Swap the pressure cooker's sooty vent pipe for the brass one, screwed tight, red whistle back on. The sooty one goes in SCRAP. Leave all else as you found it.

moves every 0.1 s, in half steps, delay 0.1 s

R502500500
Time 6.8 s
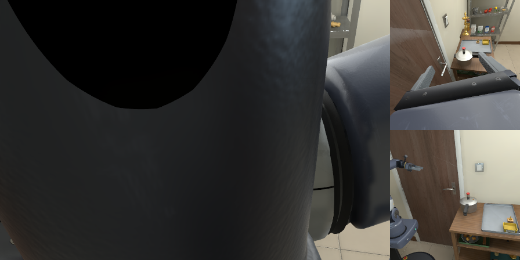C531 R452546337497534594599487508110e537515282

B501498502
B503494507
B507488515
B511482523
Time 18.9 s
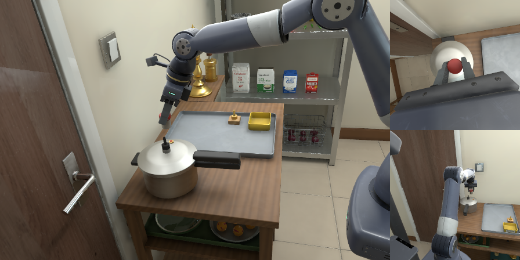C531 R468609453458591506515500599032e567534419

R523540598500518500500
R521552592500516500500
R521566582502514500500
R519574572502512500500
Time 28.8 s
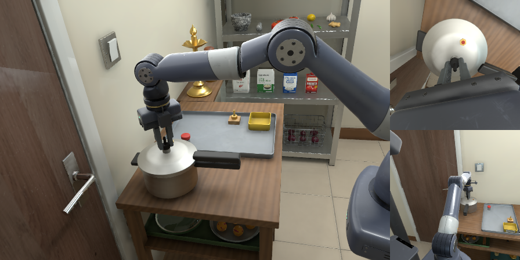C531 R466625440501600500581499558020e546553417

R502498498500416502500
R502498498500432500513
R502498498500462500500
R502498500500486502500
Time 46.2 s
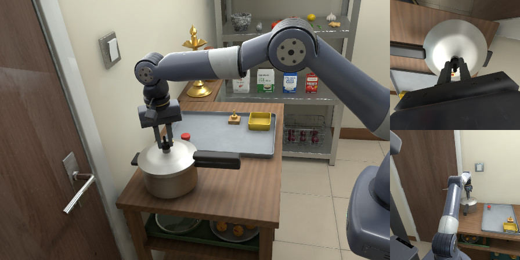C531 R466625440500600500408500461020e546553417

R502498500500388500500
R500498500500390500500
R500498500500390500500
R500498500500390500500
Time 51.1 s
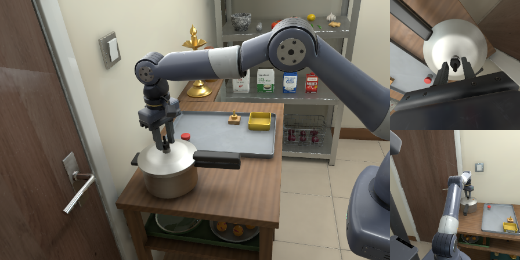C531 R466625440500600500416500445033e546553417

R502498500500612500500
R502498500500610500500
R502498500500610502500
R504498500500606502500
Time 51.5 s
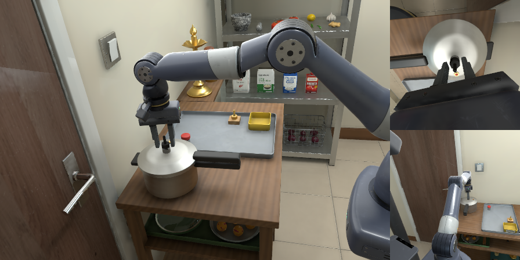C531 R466625440501600500401500516033e546553417

R504498502500602500500
R502498502500588500500
R502498500500568500466
R504498500500538500500
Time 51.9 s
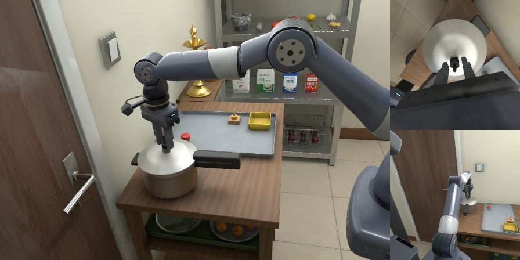C531 R466625440500600500439500579033e546553417

R502498500500514500500
hold
R502498500500500502500
hold
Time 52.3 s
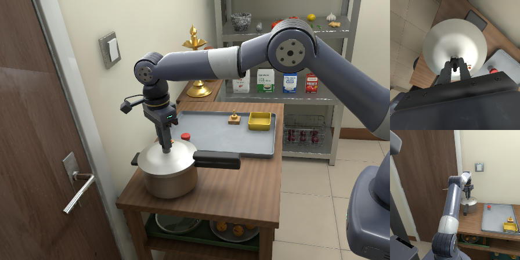C531 R466625440500600500444500583020e546553417

hold
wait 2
R502498500500454500500
R502498500500408500500
R502498500500390500500
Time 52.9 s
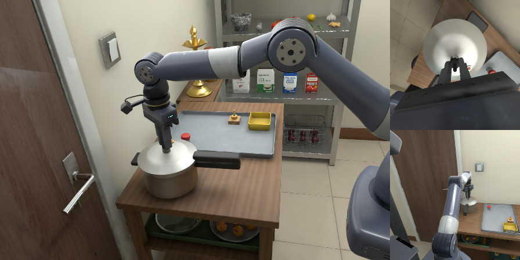C531 R466625440500600500426500567020e546553417

R502498500500388500500
R502498500500390500500
R502498500500390500500
R502498500500390500500
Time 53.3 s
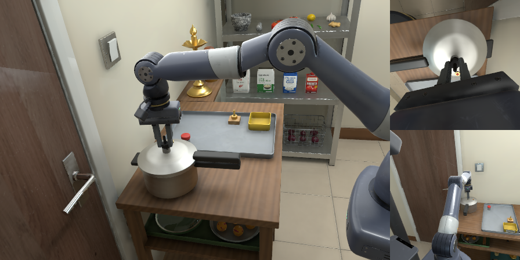C531 R466625440500600500400500490020e546553417

R502498500500390500500
R502498500500390500500
R502498500500388500500
R502498500500388500500
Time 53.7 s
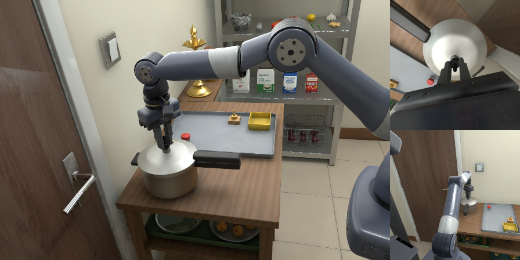C531 R466625440500600500440500420020e546553417

R502498500500390500500
R502498500500388500500
R502498500500388500500
R502498500500388500500
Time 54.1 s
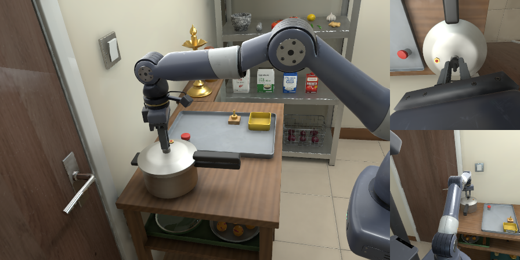C531 R466625440500600500520500402020e546553417

R502498500500390500500
R502498500500390500500
R502496500500390500500
R502496500500388500500
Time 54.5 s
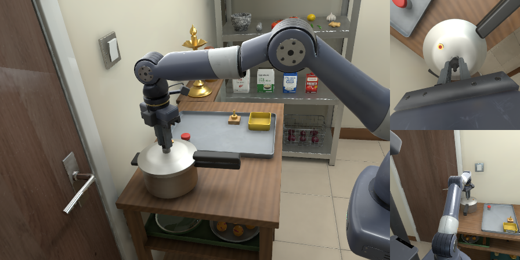C531 R466624440500600500585500448020e546553417

R502494500500388500500
R502492500500390500500
R502492500500394500500
R502492500500410500500
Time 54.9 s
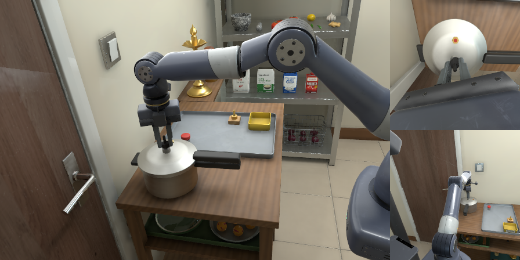C531 R466624440500600500596500527020e546553417

R504494500500430500500
R504498500500462500500
hold
R502498500500498502500
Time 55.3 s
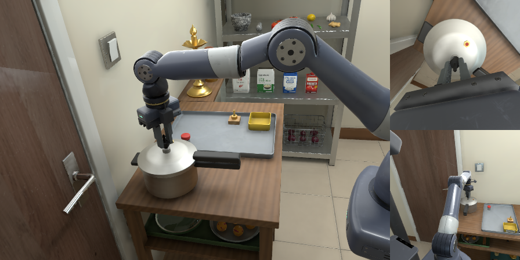C531 R466624440501600500576500565020e546553417

hold
R502498502500500500500
hold
hold
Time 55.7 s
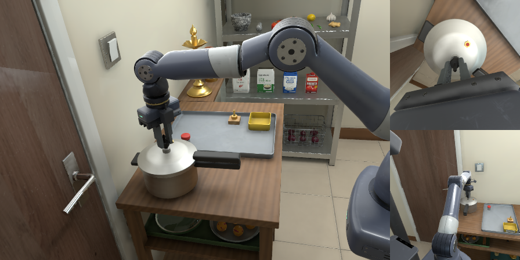C531 R466624440500600500576500565020e546553417

R504482500
R508468502
R522464518500504504500
R541470539502510510500
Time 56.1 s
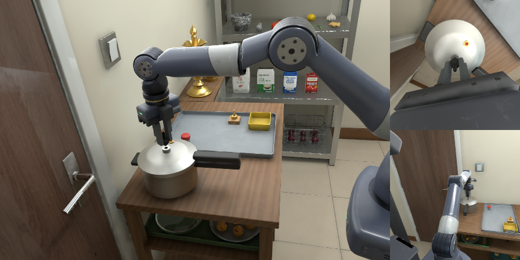C531 R467620441500600500576500565020e548550418

R563482557504514514500
R577496569506516516500
R581506573506518516500
R579508575508520516500
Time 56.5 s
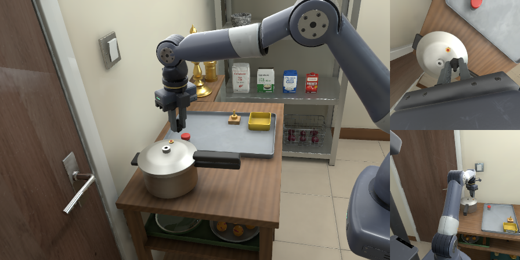C531 R481618454489599504583507556020e564536421

R579510573508520512500
R581514573506520508500
R583520573504522508500
R581520573504522508500
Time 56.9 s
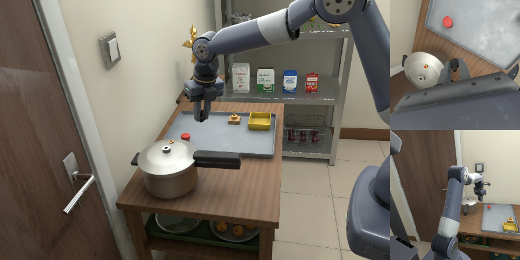C531 R498621470482598511589512543020e575530424

R583520571506522506500
R583522573506522506500
R581522571506522506500
R581522573506524506500
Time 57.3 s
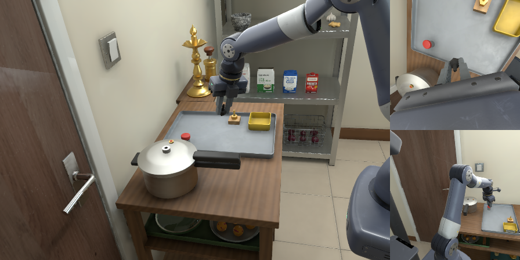C531 R515626485479596518595516528020e583527428

R581520573506524506500
R583520571506522504500
R585522573508524504500
R581524571508524504500
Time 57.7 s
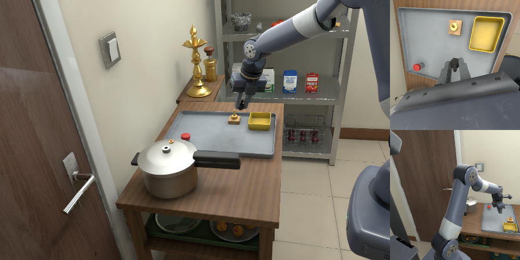C531 R533631501479594525597519512020e589528433

R569530561506520504500
R553534545506514504500
R532532526504508502500
R514526510
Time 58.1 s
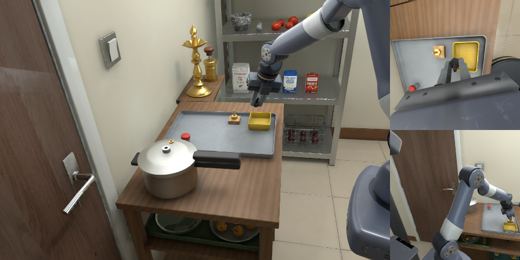C531 R546638513480592532598522500020e591530440

R502514502
hold
hold
hold
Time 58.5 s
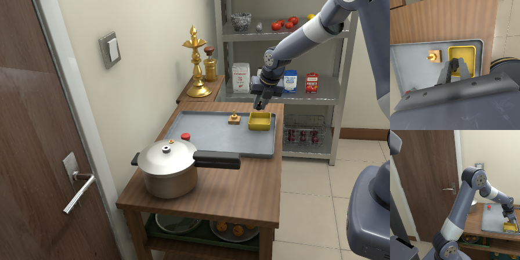C531 R547640514480592533598521499020e591531441

hold
R500498498
R498498498
hold
R500500498
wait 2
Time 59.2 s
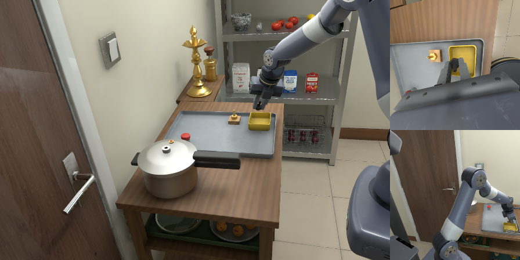C531 R546641513480592533598521499020e591531441

R502506498
R502518496
R502530496
R502538496
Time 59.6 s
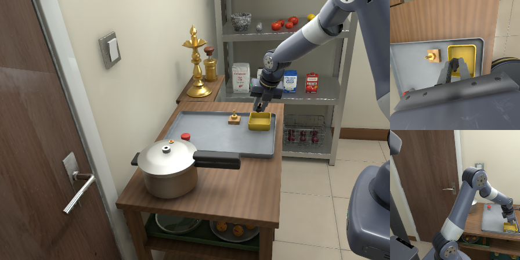C531 R547644513480592533598521499020e590532442

R502540498
R502538498
R500526498
R500518498500500500513
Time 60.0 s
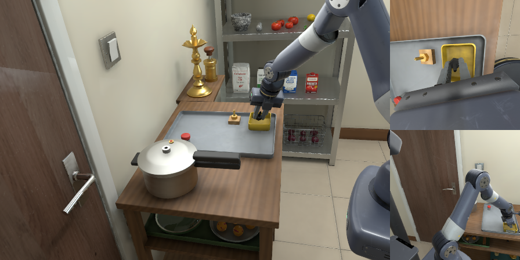C531 R547652513480592533598521499020e587535446

hold
R502502500
hold
hold
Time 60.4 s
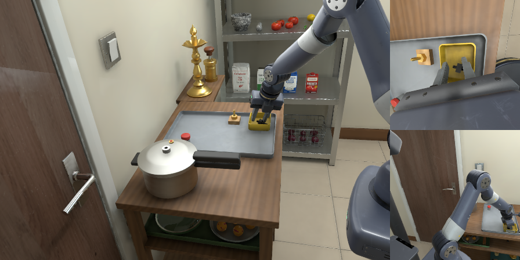C531 R547654513480592532598521499033e587536447

hold
hold
R500484498498500498500
R500466498496498496500
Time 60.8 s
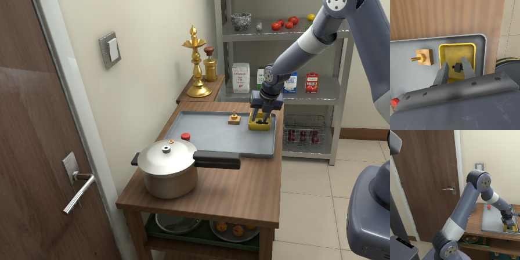C531 R547652513481593532598521499033e587535446

R498444500494494494500
R492430502490492492509
R472444508484486486500
R452470519480482482500
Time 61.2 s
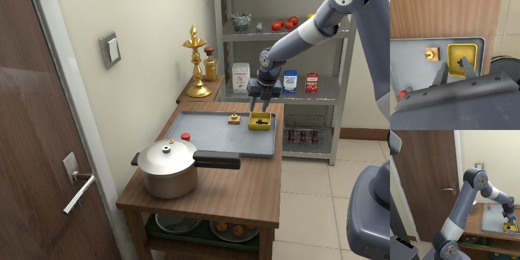C531 R544640514485596523599514505042e588533443

R438490527478478482500
R434498529478478482500
R436506525478478482500
R444510521480482486500
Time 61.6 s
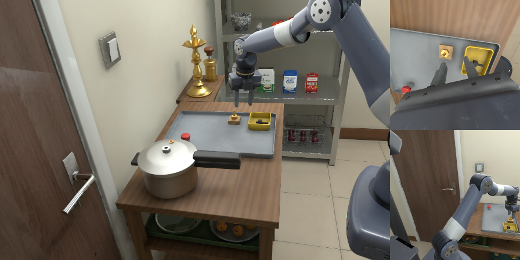C531 R530639520497600505598502520042e576548454

R466516512488490492500
R488520506
R498512500
hold
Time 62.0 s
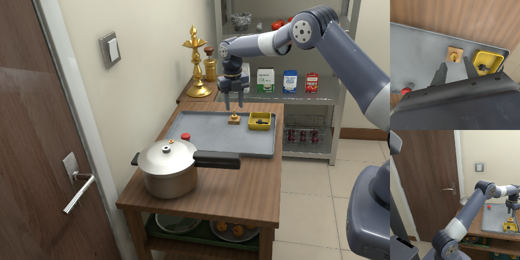C531 R525643522500600499597500524042e572556458

hold
hold
R502504500500498500495
R502514500
R500526500
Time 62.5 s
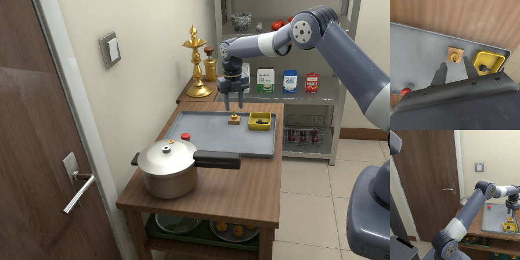C531 R525644522500600500597500525037e571557459

R500532498500498500500
R500530498
R502522500
R502516500
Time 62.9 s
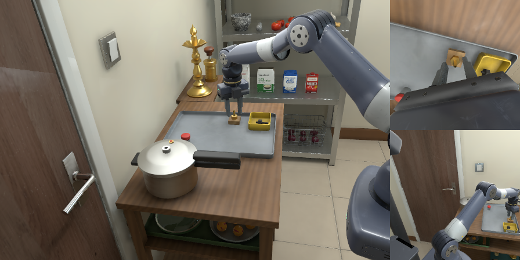C531 R524651522501600499597500526037e570559460

R502512498
R500506498
hold
hold
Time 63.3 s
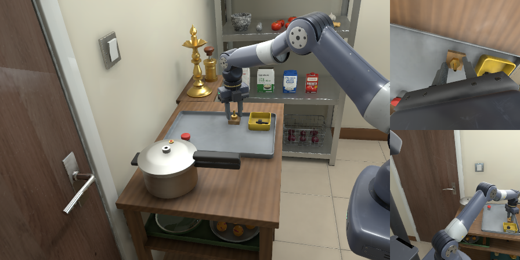C531 R524653522500600499597500526037e570560460

R502498500502500500462
hold
hold
R502500498
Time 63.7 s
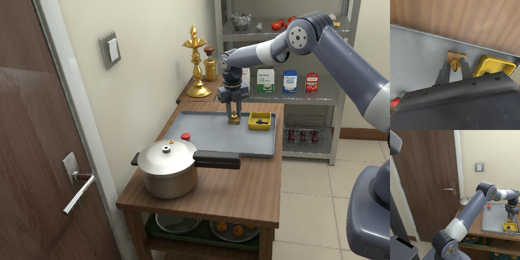C531 R524653522501600500597499526022e570560460

hold
hold
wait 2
R502486498
R500468496
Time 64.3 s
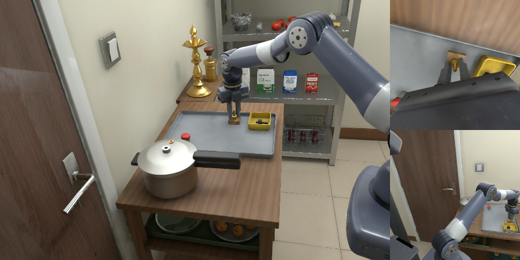C531 R525652522501600500597499526020e570559460

R494450488500498502500
R482442474500494502500
R465446450500488500500
R451454429500484500500
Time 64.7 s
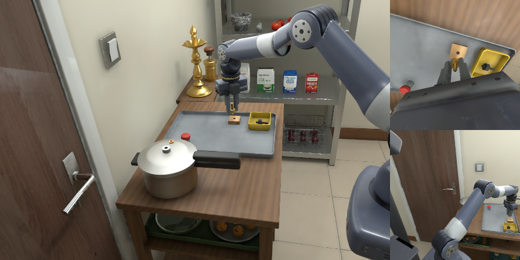C531 R520641516500600500595500530020e570553455

R443456419500482500500
R445456419498482500500
R445456421498482500500
R443458419500482500500
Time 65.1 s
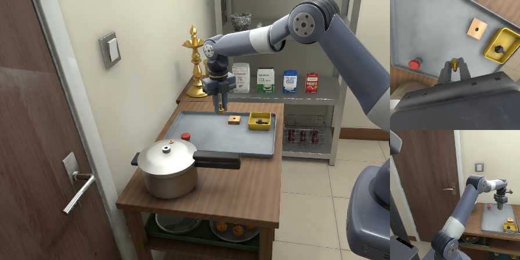C531 R508632499500600500590500543020e566547444

R443458417500482500500
R445456419500480500500
R445456421498480500500
R443458421498482500500
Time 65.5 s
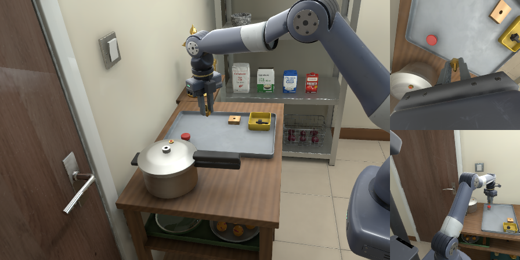C531 R495623481501600500583499556020e562544435

R443462419500480500500
R443466417500478502500
R443470417500472502500
R441474415500466500500
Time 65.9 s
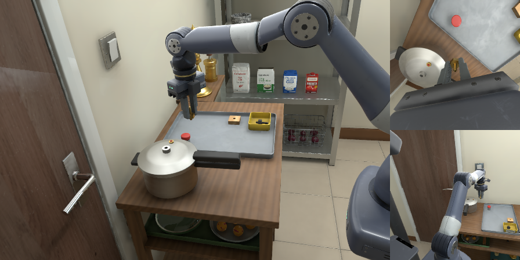C531 R482616463500600500572500569020e557545426

R441480415498464500500
R443484417498464500500
R449492425500468500500
R459502439500474502500
